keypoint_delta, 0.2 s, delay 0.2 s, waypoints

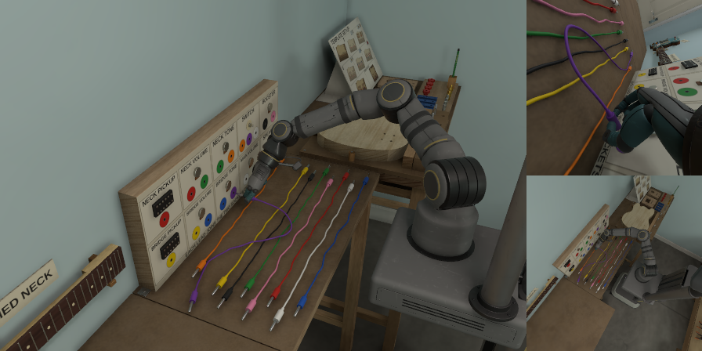R -55 764 1079, -37 91 19, -44 0 -90, 2, tips 13 28 90, 15 48 92, 5 37 53. Base. Camera 797, -1 53 84, 100 2 0

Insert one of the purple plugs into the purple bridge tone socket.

R495501503497501497501500505t503515492i503484489m500500501 B500500500
